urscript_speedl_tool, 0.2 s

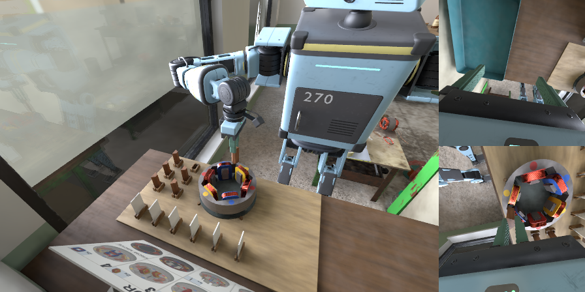R 30 445 544, 0 100 0, -39 0 -92, 14. L 556 246 102, 0 100 0, -92 0 39, 110. Base. Camera 1474, -3 63 78, 100 5 0

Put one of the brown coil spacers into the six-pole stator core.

speedl(in_tool([-0.005, -0.001, 0.071, 0.00, 0.00, 0.00]), a=5) # right
rq_move(237) # right
speedl(in_tool([0.000, 0.000, 0.000, 0.00, 0.00, 0.00]), a=5) # left
rq_move(0) # left
set_base([0.000, 0.000, 0.00])
